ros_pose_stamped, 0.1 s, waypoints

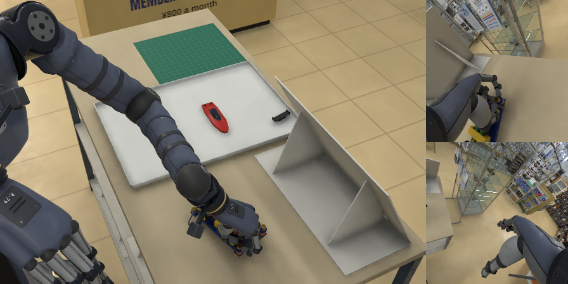R 472 -189 468, 0 0 -100, 100 0 0, 96, tips 15 -12 123, 21 106 124, 4 106 125, -13 107 122, -28 104 102. L 571 194 44, 0 0 -100, -95 -31 0, 1, tips 8 -35 106, 28 -57 108, 7 -45 70, -10 -42 63, -21 -40 56. Base. Camera 789 -417 1010, -30 65 -70, 91 42 0
right_pose: {position: {x: 0.4724, y: -0.1894, z: 0.4677}, orientation: {x: -0.708, y: -0.707, z: 0.000, w: 0.000}}
right_gripper: {position: 0.0960}
right_thumb: {thumb_x: 0.0149, thumb_y: -0.0121, thumb_z: 0.1231}
right_index: {index_x: 0.0211, index_y: 0.1057, index_z: 0.1242}
right_middle: {middle_x: 0.0039, middle_y: 0.1063, middle_z: 0.1253}
right_ring: {ring_x: -0.0125, ring_y: 0.1067, ring_z: 0.1216}
right_little: {little_x: -0.0281, little_y: 0.1044, little_z: 0.1022}
left_pose: {position: {x: 0.5712, y: 0.1937, z: 0.0439}, orientation: {x: 0.810, y: -0.587, z: -0.001, w: 0.001}}
left_gripper: {position: 0.0013}
left_thumb: {thumb_x: 0.0085, thumb_y: -0.0347, thumb_z: 0.1062}
left_index: {index_x: 0.0278, index_y: -0.0570, index_z: 0.1076}
left_middle: {middle_x: 0.0067, middle_y: -0.0451, middle_z: 0.0696}
left_ring: {ring_x: -0.0100, ring_y: -0.0421, ring_z: 0.0627}
left_little: {little_x: -0.0214, little_y: -0.0403, little_z: 0.0564}
base: {forward: 0.0000, left: 0.0000, turn_left: 0.000}

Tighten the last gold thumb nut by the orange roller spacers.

right_pose: {position: {x: 0.4724, y: -0.1893, z: 0.4678}, orientation: {x: -0.707, y: -0.707, z: 0.001, w: 0.000}}
right_thumb: {thumb_x: 0.0149, thumb_y: -0.0120, thumb_z: 0.1231}
left_pose: {position: {x: 0.5717, y: 0.1940, z: 0.0437}, orientation: {x: 0.810, y: -0.587, z: -0.001, w: 0.001}}
left_gripper: {position: 0.0069}
left_thumb: {thumb_x: 0.0193, thumb_y: -0.0313, thumb_z: 0.1063}
left_index: {index_x: 0.0189, index_y: -0.0613, index_z: 0.1076}
left_middle: {middle_x: 0.0067, middle_y: -0.0451, middle_z: 0.0689}
left_ring: {ring_x: -0.0100, ring_y: -0.0421, ring_z: 0.0624}
left_little: {little_x: -0.0217, little_y: -0.0404, little_z: 0.0560}
base: {forward: 0.0001, left: 0.0003, turn_left: 0.000}
